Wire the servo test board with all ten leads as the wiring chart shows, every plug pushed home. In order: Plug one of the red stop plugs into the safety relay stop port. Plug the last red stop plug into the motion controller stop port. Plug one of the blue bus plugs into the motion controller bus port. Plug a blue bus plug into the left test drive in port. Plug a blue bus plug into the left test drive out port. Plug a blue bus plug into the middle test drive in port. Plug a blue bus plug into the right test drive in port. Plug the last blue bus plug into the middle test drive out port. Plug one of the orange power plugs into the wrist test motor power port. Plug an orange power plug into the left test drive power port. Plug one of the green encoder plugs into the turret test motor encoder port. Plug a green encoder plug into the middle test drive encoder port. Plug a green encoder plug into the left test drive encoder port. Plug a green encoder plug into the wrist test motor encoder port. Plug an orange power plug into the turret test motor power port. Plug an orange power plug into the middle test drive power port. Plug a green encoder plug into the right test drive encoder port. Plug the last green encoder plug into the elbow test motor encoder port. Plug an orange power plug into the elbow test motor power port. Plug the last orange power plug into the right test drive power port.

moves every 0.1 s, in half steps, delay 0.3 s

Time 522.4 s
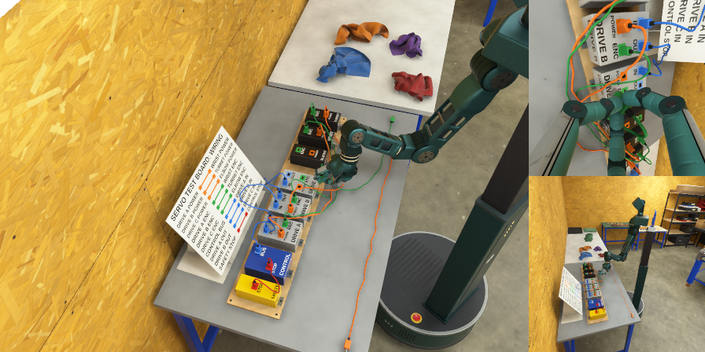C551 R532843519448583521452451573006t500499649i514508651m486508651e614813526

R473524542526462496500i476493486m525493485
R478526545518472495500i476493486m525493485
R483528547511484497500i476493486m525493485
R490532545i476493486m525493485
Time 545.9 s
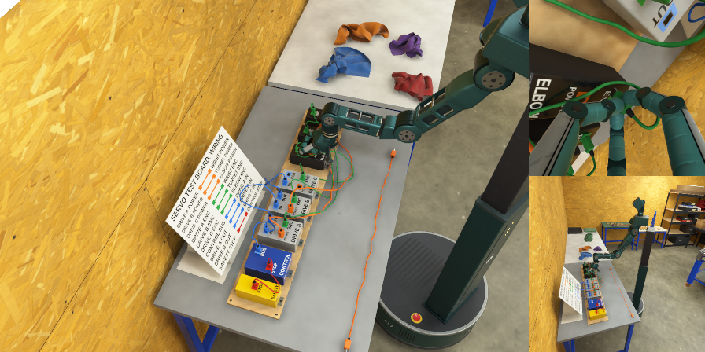C551 R520864571440577521426436523006t500501648i515509651m486508652e605807544

R488482517501500498500
R492486512
R496494505
hold
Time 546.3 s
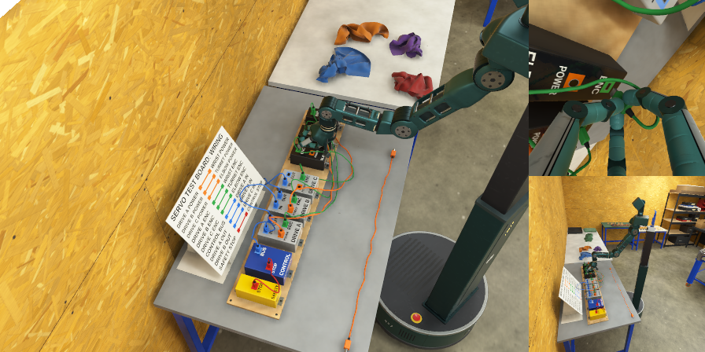C551 R518861576440577521426436523006t500501648i515509651m486508652e603805547

hold
R495500496
R490502493
R485506489
R483508487499500502500
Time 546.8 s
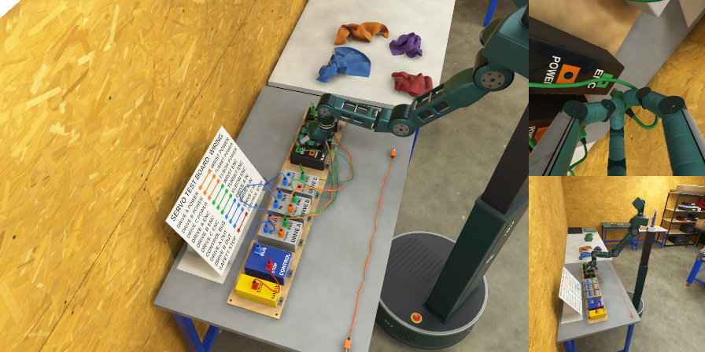C551 R517860578440577521426437523006t500501648i515509651m486508652e601803548

R483508487
R485508487
R490510493
R497512497
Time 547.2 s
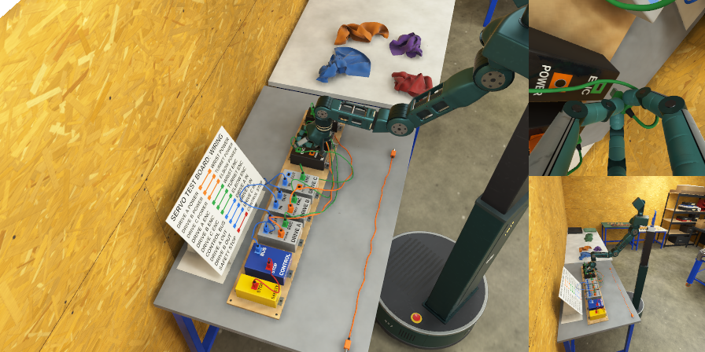C551 R514861575440577521426436523006t500501648i515509651m486508652e599802547

R500514500
R500512500
R499508502
R501504502
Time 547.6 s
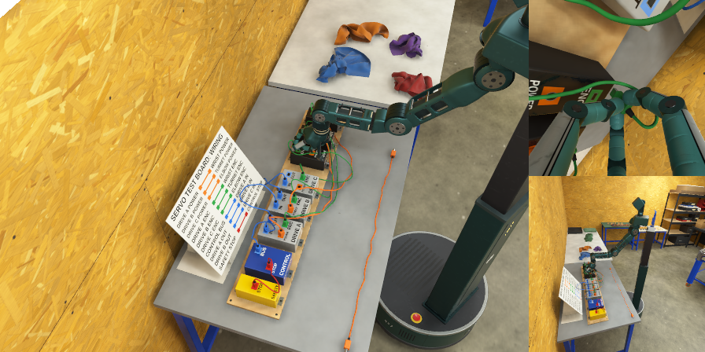C551 R512863574440577521426436523006t500501648i515509651m486508652e597801546

R501502509
R502500513
R501498517
R502498520
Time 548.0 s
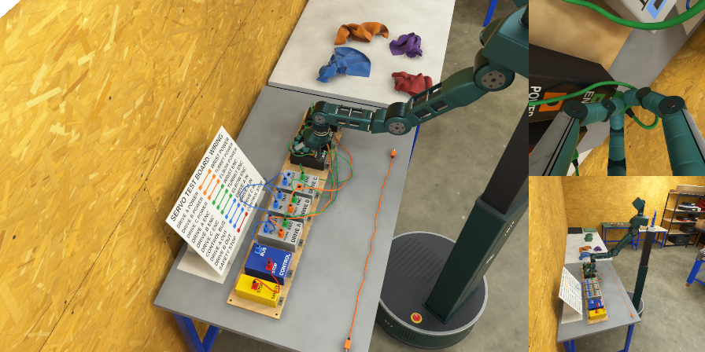C551 R512865574440577521426436523006t500501648i515509651m486508652e597800547

R502500521
R504500520
R504500520
R502500520
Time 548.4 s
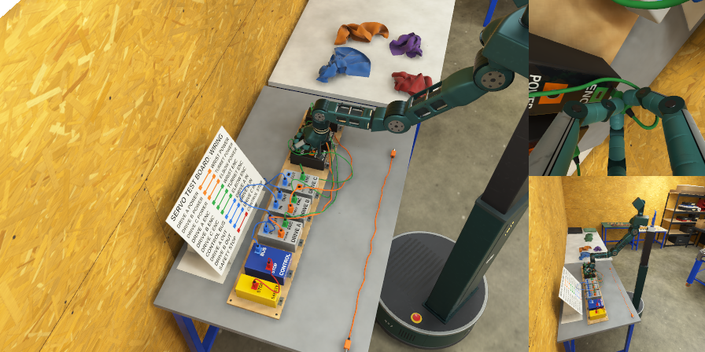C551 R512865577440577521426436523006t500501648i515509651m486508652e596800548

R502500520
R502500521
R502500521
R502498520
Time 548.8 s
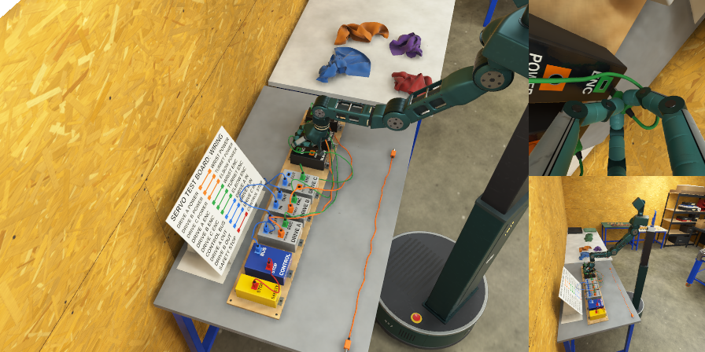C551 R513865582440577521426436523006t500501648i515509651m486508652e596799551

R505500518
R503500518
R501500511
R501498504
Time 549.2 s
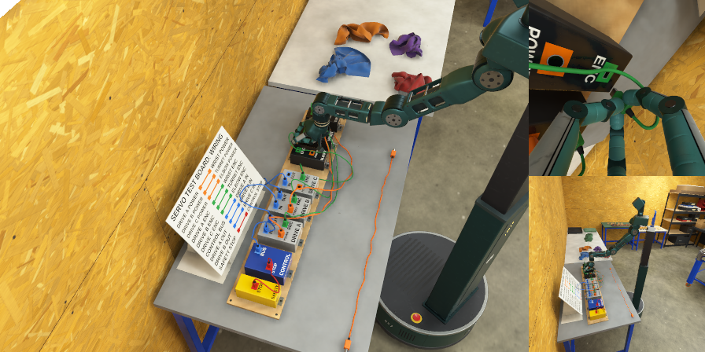C551 R513865586440577521426436523006t500501648i515509651m486508652e595797553

R501498496
R500496485
R501496477
R502496473
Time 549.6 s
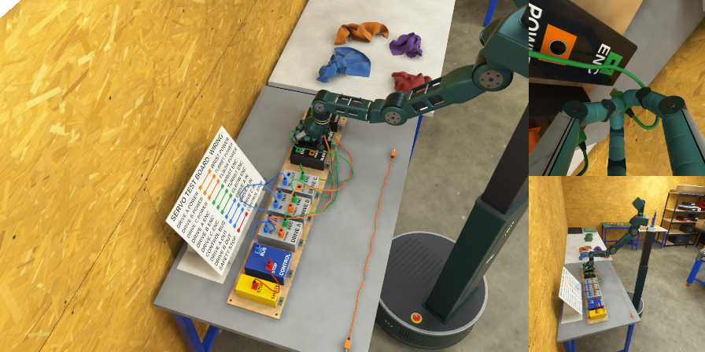C551 R514865588440577521426436523006t500501648i515509651m486508652e595797554

R504494474
R506490475
R509486476
R511482478
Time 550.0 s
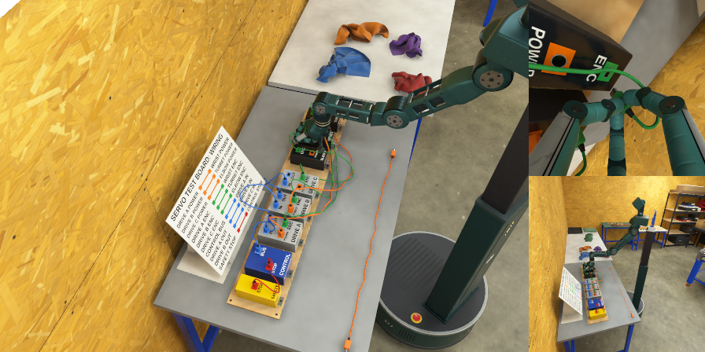C551 R514864584440577521426436523006t500501648i515509651m486508652e597799552

R512484483
R510486488
hold
R501498498
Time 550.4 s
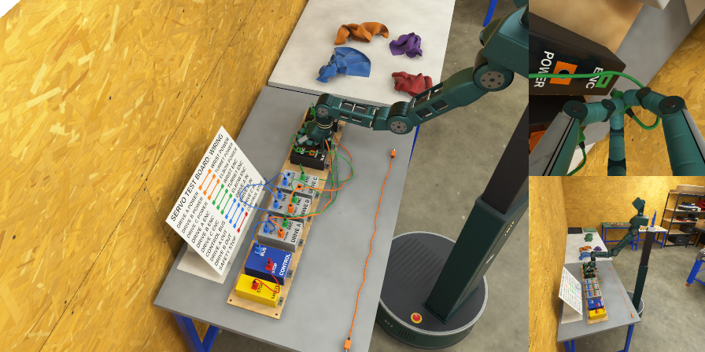C551 R516861579440577521426436523006t500501648i515509651m486508652e600802549

hold
hold
R500504500
R500508500
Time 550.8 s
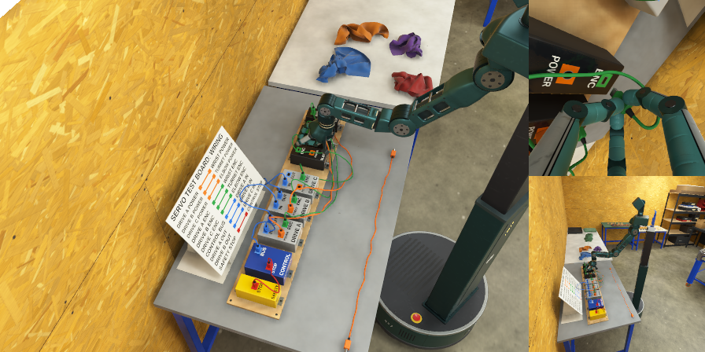C551 R517860578440577521426436523006t500501648i515509651m486508652e601804548

R500512500500502500500
R500516500
R500518500
R500518500
R500514500
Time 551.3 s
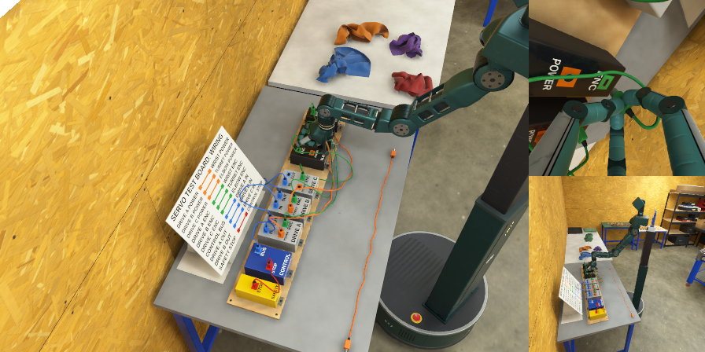C551 R517861578440577521427436523006t500501647i515509651m486508652e601804548

R500512500
R500510500
hold
R500506500
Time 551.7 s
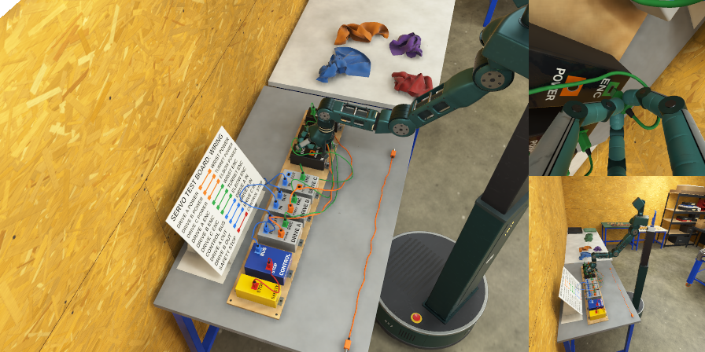C551 R517865578440577521427436523006t500501647i515509651m486508652e601803548

hold
R500504500501500498500
hold
hold
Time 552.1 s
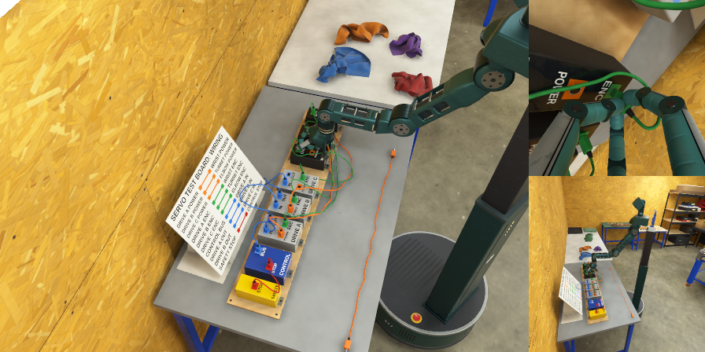C551 R517866578440577521427436523007t500501647i515509651m486508652e601803548

Rt500509494i476486485m524486484
R499508502498500501500t500515490i470483478m530483477
R499512502t500515489i469482477m531482476
R499516502t500515489
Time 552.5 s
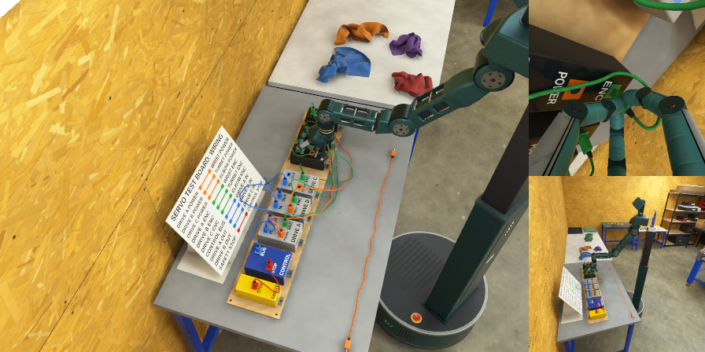C551 R517866578440577522426436523007t500501647i515509651m486508652e601803548

R498520501
R496522501
R496524501
hold
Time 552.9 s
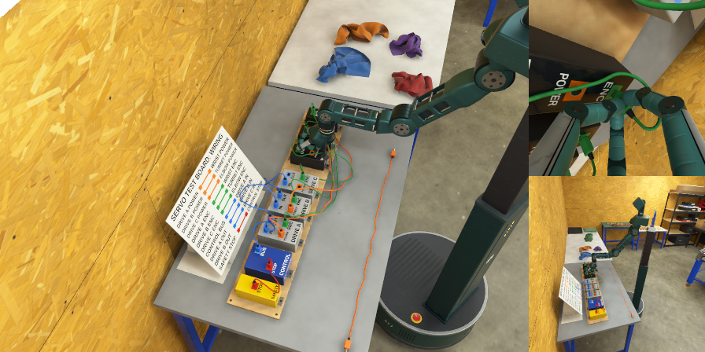C551 R517867578439576521427436523007t500502647i514508651m486508651e601803548

R496518501t500513491i469483476m531482475
hold
hold
R498506501t500507495i483490490m517490490
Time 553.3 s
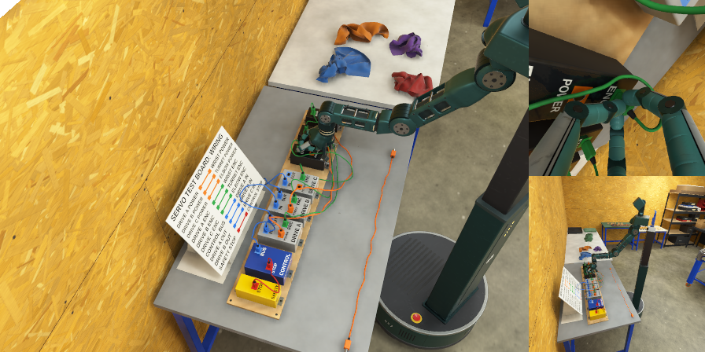C551 R517868578439576521427436524007t500503646i514508651m486508651e601803548

R498500499t500500499i499500500m501500500
R500500500t500499500i501500500m499500500
Rt500498500i501501500m499500500
Rt500498500m499501499
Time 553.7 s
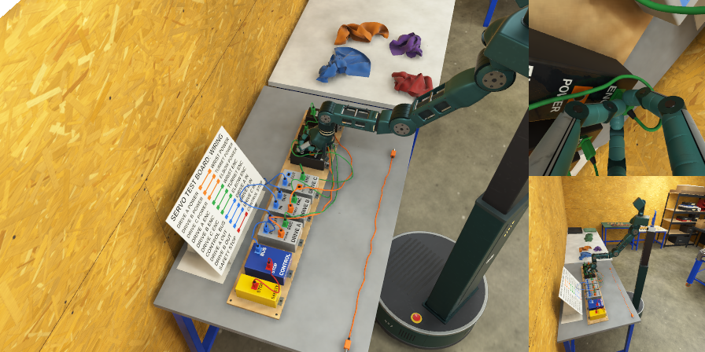C551 R518868578439576521427435523007t500503646i515508651m486508651e601803548

Rt500497500i501501499m499501499
R500494500t500483503i508505500m492504500
R504486499t500480505i510506501m491505501
R512478495t500482505i507504501m494503501
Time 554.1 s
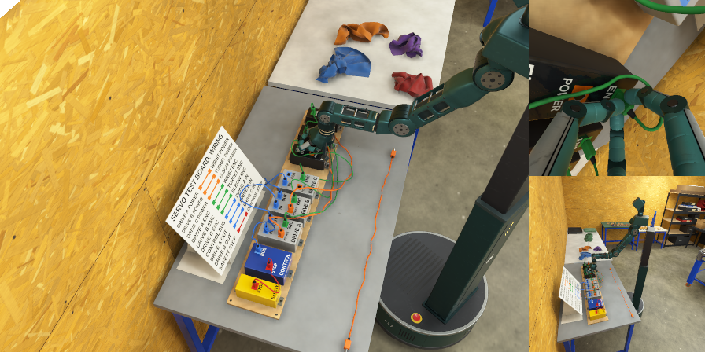C551 R518868578440577521427436524010t500501646i517510652m484509652e601804548

R517470493t500490503i501501501m499501501
R519466493i498499500m502499500
R516466495t500497501i496498500m503498500
R514474496m502499500
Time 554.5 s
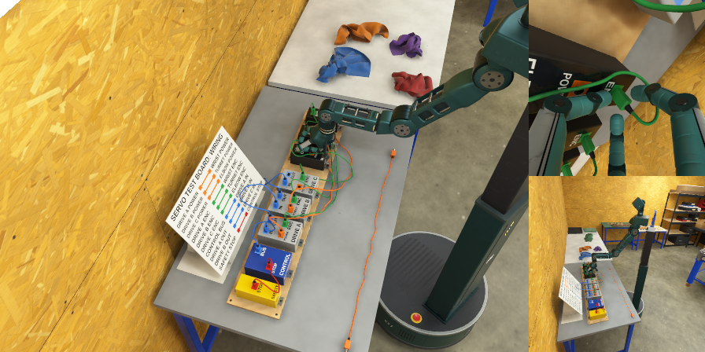C551 R518865577440577521427436524034t500481651i525514652m476514652e603805547

R509482497
hold
hold
hold
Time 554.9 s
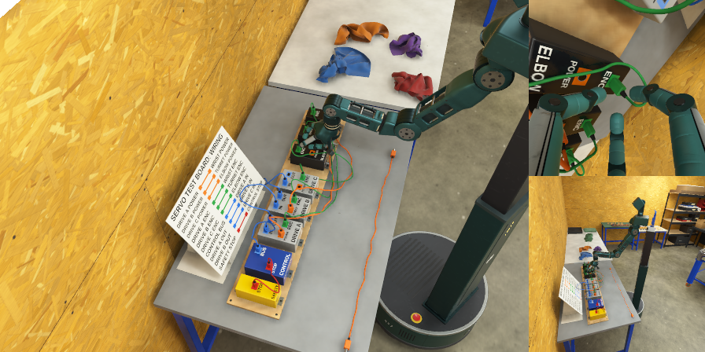C551 R522859576440577521427436524033t500476652i522513652m479512652e606807546

R506496500505496497500
R518494501513490491500
R535492500523484486500
R548492500533478481500
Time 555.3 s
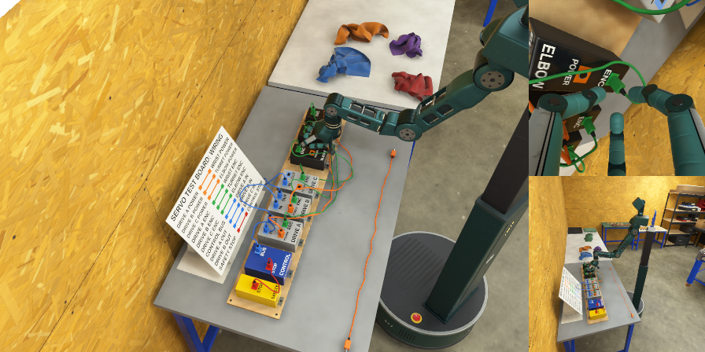C551 R523858576440577521427436523033t500476653i522512652m479512652e607808546

R561496500539472474500
R568500498542470471500
R574506497543470469500
R576512498542470467500
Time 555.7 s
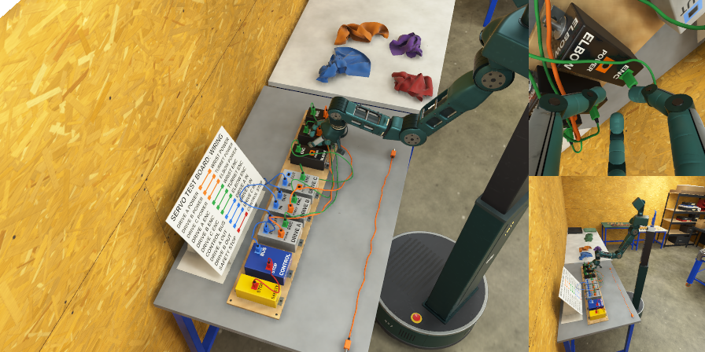C551 R531856576445579528418443501033t500476653i521512652m479512652e610810543

R578516497539470462500
R579516495536470459500
R579518495534470458500
R581520495532472457500
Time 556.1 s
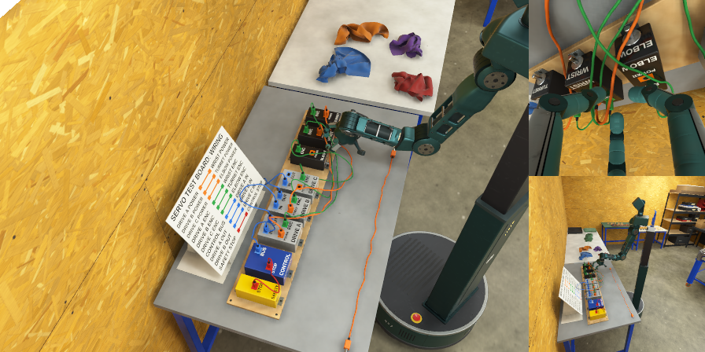C551 R547858576456580541411468467033t500476653i521512652m479512652e620815536

R583520494529472454500
R583520494527472452500
R583522494523474451500
R581524493521474450500
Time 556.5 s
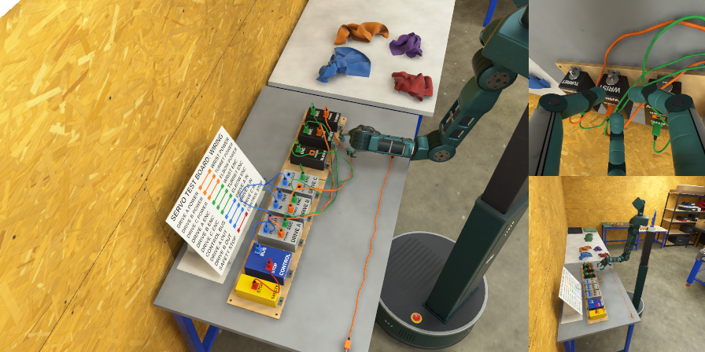C551 R565861576471580552417506444033t500476653i521512652m479512652e632819532

R583528494520474448500
R583530494518476447500
R583536494516476448500
R579540495515476450500
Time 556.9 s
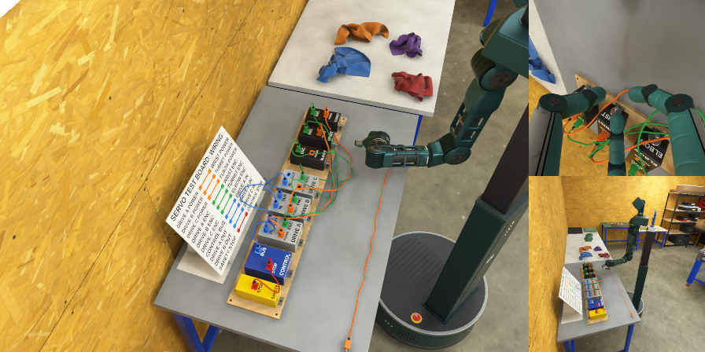C551 R583866575488577562440544434033t500476653i521512652m479512652e644821530

R570540496511480457500
R557536497509484465500
R540526498504488474500
R523516499503492484500
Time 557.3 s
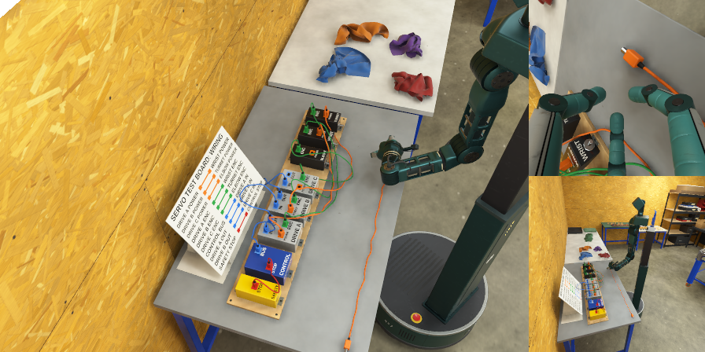C551 R601874574504570571473569433033t500476653i521512652m479512652e654821531

R511508499
hold
hold
R500500500
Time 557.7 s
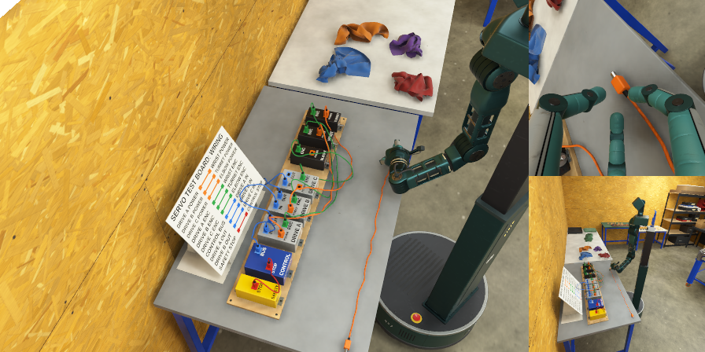C551 R609878574510567574490575434033t500476653i521512652m479512652e658821532

R499502502
R500504506498502499500
R502508513499504498500
R505514525501508498500
R505520531500510500500
R504520528
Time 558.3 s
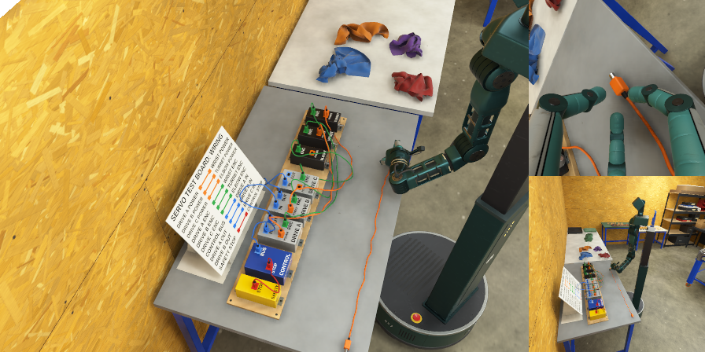C551 R609879574510567573490574434033t500476653i521512652m479512652e658821532

R504520522500504500500
R502516513
R501512509t500503500i498499500m502499500
R501506504t500505500i496498500m504498500
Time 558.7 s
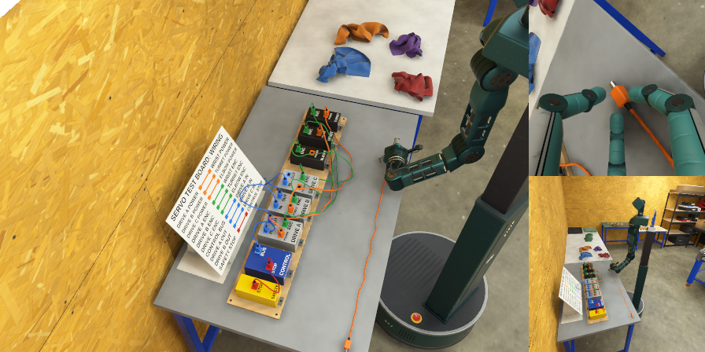C551 R610883580515567572487574434033t500476653i521512652m479512652e655821531

R500504500t500505500m504498500
R500506500i496498500m503498500
R500506500t500504498i496498498m504497498
Rt500511495i488493494m512493494
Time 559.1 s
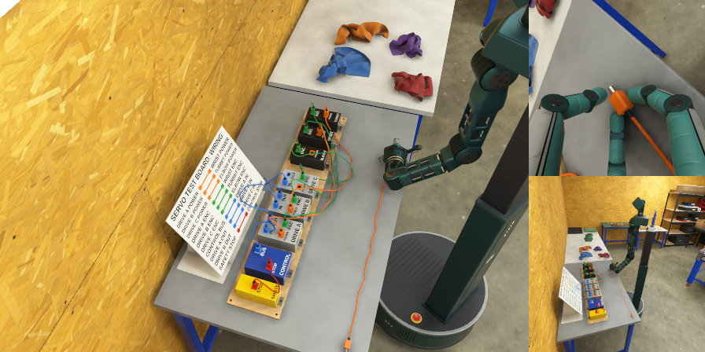C551 R611885582516567573486574434028t500479653i520511652m481511652e653821530

Rt500516492i481489489m519489489
Ri481489489m519489489
Ri480488487m520488487
Rt500517490i470483477m530483476
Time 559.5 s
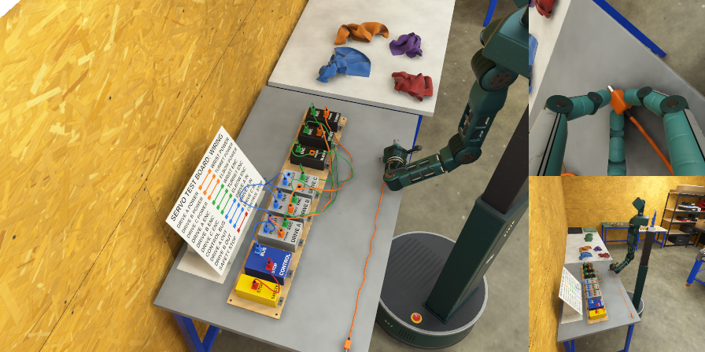C551 R611886582516567573486574435017t500485650i516509651m485509651e652821530

Rt500519488i467481474m533481473
R501496498i467481473
R499488496m533481473
R496474493t500516489i467481472m533481472
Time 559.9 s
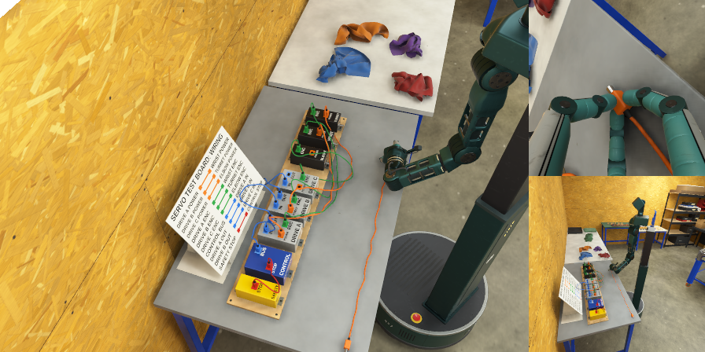C551 R611886582516567573486574435012t500491648i514508650m486508651e652821530

R495462490t500515490i466481472m534482472
R497458489i466482472m534482472
R497460489
R497468491t500514490i466482472m534482472
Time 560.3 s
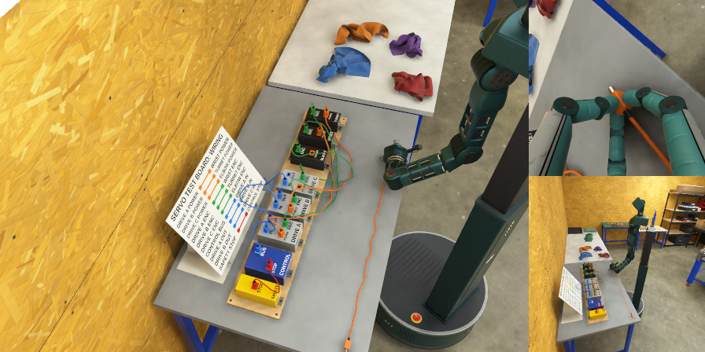C551 R610883581516567573486574434009t500494647i514508650m486508650e654821530

R497480495i466482472m534482472
R499490498i466482472m534482472
Rt500514491i465482472m534483472
Ri465483471m535483471
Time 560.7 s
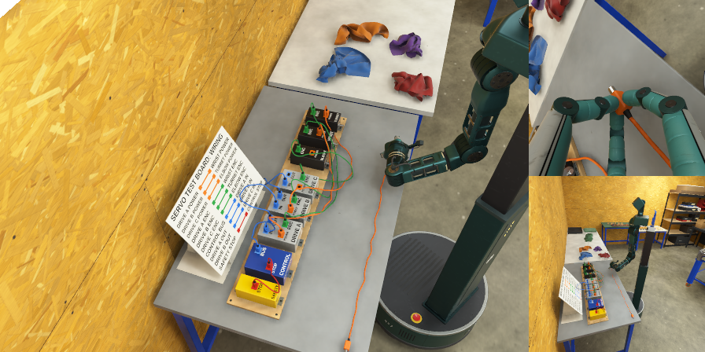C551 R609875579515567572486574434009t500494647i514508650m486508650e657821531

Ri465483471m535483471
R500498500i465483471m535483471
R501486502502502501500i465483471m535483471
R503470505506502500500t500513492i465483471m535483471
R502444507511504499500i465483471m535484471
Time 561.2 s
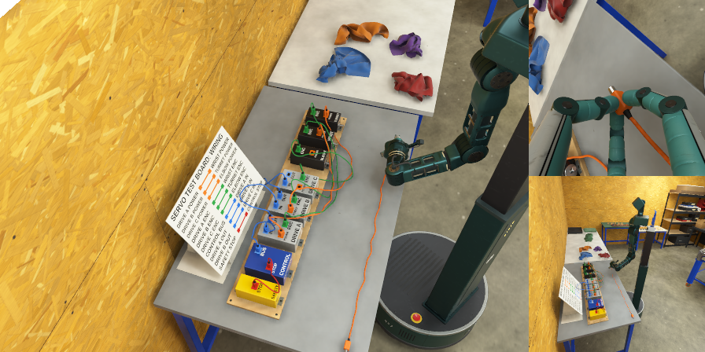C551 R609874578516567573486574434009t500494647i514508650m486508650e658821531

R503420511515508500500i464484471m535484471
R504402514518510501500i464484471m536484471
R505392516520512502500i464484471m536484471
R505388516522512503500i464484470m536484470
